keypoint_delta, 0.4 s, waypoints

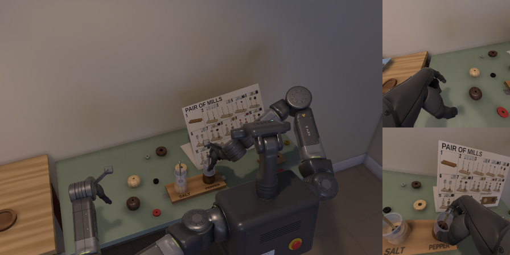R 56 1041 1044, -39 92 1, 3 0 100, 32, tips 15 12 124, 15 73 126, 6 45 62, -10 42 56, -22 42 51. L -346 989 835, 31 92 24, 62 0 -78, 47, tips 15 -4 124, 15 -89 125, 7 -43 74, -10 -40 66, -21 -39 59. Base. Camera 1164, -1 63 78, 100 2 0

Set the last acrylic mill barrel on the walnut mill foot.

R500503500500500515499500485t501513499i501487498m500499501r499500501l500500500 L500500500503500496497500503t500500500i500499500m500500500r500500500l500500500 B500500500
